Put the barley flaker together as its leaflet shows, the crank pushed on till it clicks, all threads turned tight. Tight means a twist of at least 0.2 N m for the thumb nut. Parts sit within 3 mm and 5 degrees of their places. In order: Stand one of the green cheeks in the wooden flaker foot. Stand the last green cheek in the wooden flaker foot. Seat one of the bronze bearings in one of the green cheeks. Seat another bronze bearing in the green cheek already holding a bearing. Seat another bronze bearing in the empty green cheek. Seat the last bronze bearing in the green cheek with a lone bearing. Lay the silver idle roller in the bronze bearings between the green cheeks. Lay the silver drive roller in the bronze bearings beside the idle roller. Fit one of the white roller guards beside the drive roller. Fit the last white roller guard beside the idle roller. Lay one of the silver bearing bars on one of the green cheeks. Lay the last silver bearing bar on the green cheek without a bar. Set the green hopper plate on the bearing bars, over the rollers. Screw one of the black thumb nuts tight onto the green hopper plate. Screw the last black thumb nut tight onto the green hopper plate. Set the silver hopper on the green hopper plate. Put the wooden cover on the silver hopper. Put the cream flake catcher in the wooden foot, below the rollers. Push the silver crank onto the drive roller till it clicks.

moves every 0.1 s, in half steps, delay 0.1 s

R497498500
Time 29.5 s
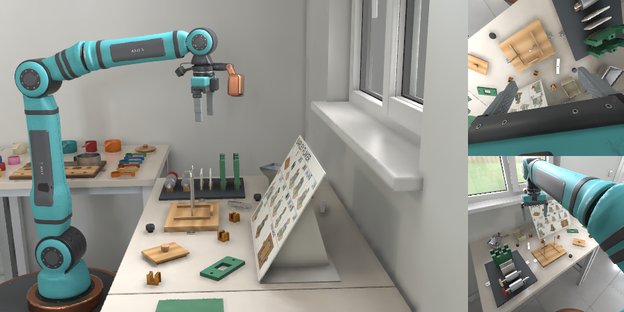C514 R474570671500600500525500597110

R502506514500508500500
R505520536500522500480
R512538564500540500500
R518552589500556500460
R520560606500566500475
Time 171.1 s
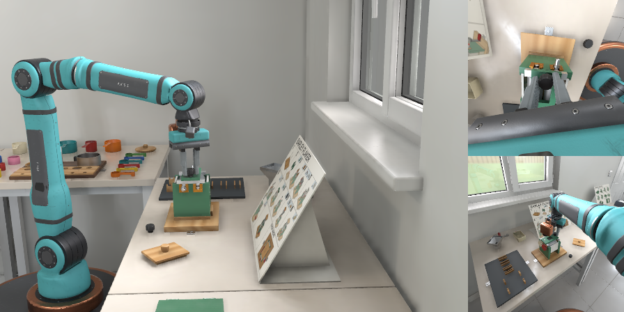C514 R464607640500600500403500475024

R499500501501638499500
R499500501501638499500
R499500501501638499500
R499500501500640500500
R497500500500640500500
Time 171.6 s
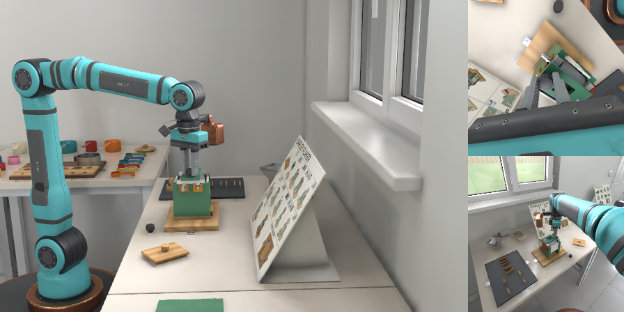C514 R464607640500600500427500569024

R497500500500638500500
R497500500500638500500
R497500500500638500500
R497500500500640500500
R497500500500638500500
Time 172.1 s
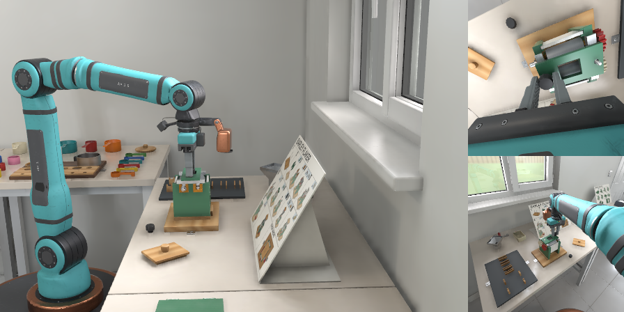C514 R464607640500600500520500598024

R497500500499638499500
R497500503499638499500
R497500503500640500500
R497500503500640500500
R497500503500638500500
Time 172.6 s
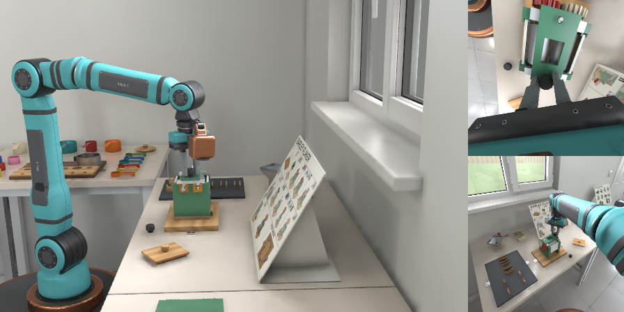C514 R464607640500600500594500534024

R497500503500638500500
R497500503500638500500
R497500503500638500500
R497500503500638500500
R497500503500638500500
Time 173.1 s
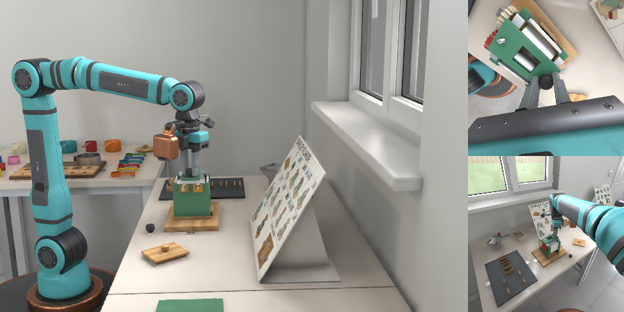C514 R464607640500600500579500438024

R499500501500640500500
R499500501500640500500
R499500501500614500500
R499500501500570500500
R497500503500530500500
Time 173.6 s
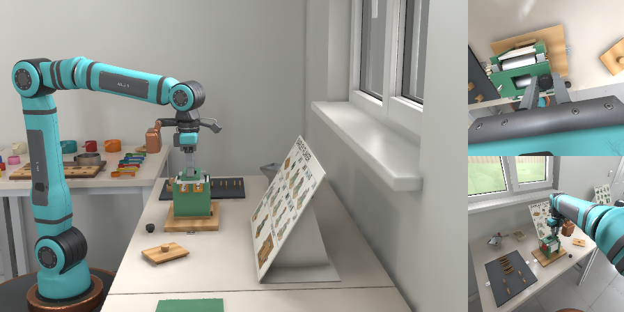C514 R464607640500600500495500400024

hold
hold
hold
R497500503500500500510
hold
hold
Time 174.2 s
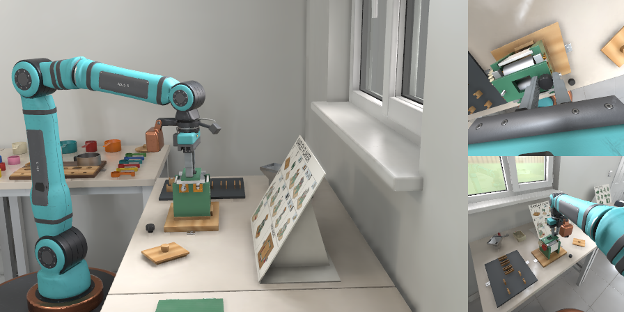C514 R464607640500600500487500401028

hold
R500498500500490500500
R500498500500454500500
R499498501500410500500
R499498501500378500500
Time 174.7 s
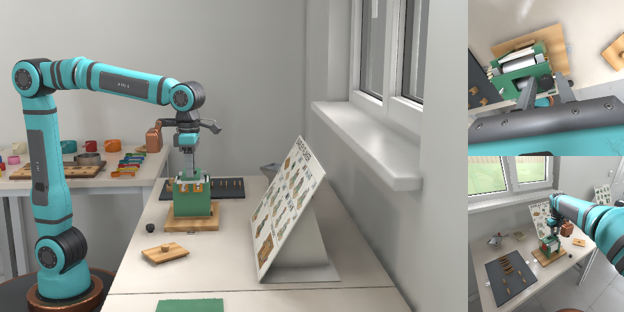C514 R464607640500600500501500400034

R499496501499364499500
R499498501499362499500
R497498500500362500500
R497498500500362500500
R499498501500362500500
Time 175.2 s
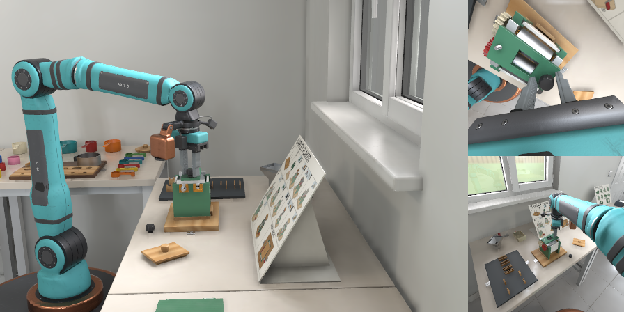C514 R464607640500600500583500445034

R499496501499360499500
R499498501499360499500
R497498500500362500500
R497498500500362500500
R499498501500362500500
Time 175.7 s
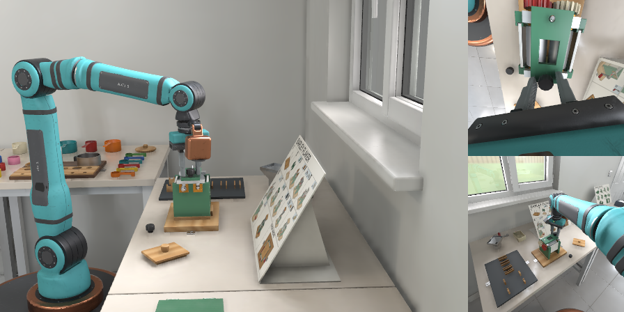C514 R464607640500600500591500542034

R499496501500362500500
R499498501500362500500
R497498500500362500500
R497498500501362499500
R497498500501362499500
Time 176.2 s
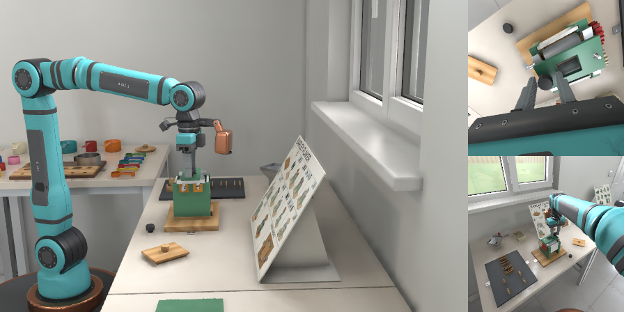C514 R464607640499600499512501599034

R499498501501360499500
R499498501500360500500
R499498501500362500500
R499498501500362500500
R499498501500362500500
